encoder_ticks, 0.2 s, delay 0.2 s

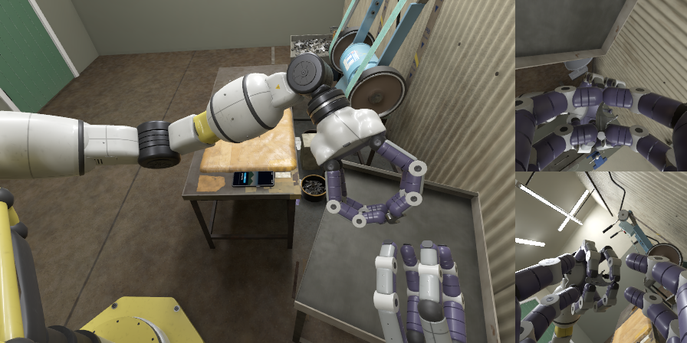R joints 12 2 34 110 -74 70 -106, 711 -425 754, 64 64 43, 68 -20 -71, 75, tips 29 -51 234, 29 50 234, -29 50 234, -29 -50 234. L joints 67 -12 -38 65 -104 79 5, 748 -349 754, -14 -84 -53, 69 -47 56, 0, tips 29 13 210, 29 -10 210, -29 -17 211, -29 18 210. Torso joints 307. Camera 384 -423 1209, 39 56 -73, 78 -62 -6
2189,2070,2431,3300,1206,2849,843,75,29,-51,234,29,50,234,-29,50,234,-29,-50,234,2815,1915,1612,2791,870,2950,2104,0,29,13,210,29,-10,210,-29,-17,211,-29,18,210,307

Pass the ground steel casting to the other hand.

2190,2070,2430,3301,1205,2848,842,75,29,-51,234,29,51,234,-29,51,234,-29,-51,234,2806,1915,1610,2802,865,2938,2108,0,29,12,210,29,-8,209,-29,-14,209,-29,16,209,307
